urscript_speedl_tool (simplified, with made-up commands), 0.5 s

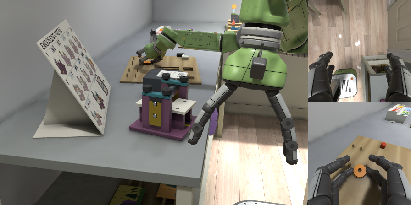R -33 393 1561, -36 52 77, 90 0 43, 44, tips 18 -30 146, 18 30 146, -18 22 147, -18 -22 147. L 139 260 488, -13 97 -21, -96 -7 28, 126, tips 18 74 147, 18 -74 147, -18 -74 147, -18 74 147. Base. Camera 1229, 0 36 93, 100 0 0

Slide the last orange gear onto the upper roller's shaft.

right: speedl(in_tool([0.059, -0.005, -0.060, 0.03, -0.04, 0.05]), a=5)
right: rq_move(166)
right: set_thumb([0.000, 0.000, 0.000])
right: set_index([0.000, 0.000, 0.000])
right: set_middle([0.000, 0.000, 0.000])
right: set_ring([0.000, 0.000, 0.000])
left: speedl(in_tool([0.000, 0.000, 0.000, 0.00, 0.00, 0.00]), a=5)
left: rq_move(0)
left: set_thumb([0.000, 0.000, 0.000])
left: set_index([0.000, 0.000, 0.000])
left: set_middle([0.000, 0.000, 0.000])
left: set_ring([0.000, 0.000, 0.000])
set_base([0.000, 0.000, 0.000])
